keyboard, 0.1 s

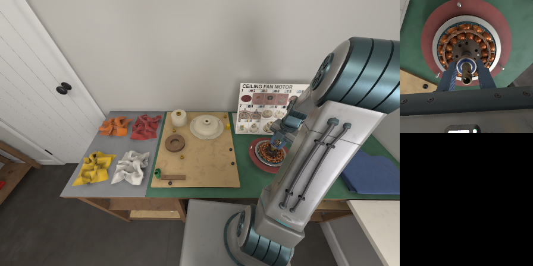R 369 581 414, 0 100 0, 60 0 -80, 34. Base. Camera 716, 0 77 64, 100 0 0

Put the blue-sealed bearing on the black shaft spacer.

> f3 x6
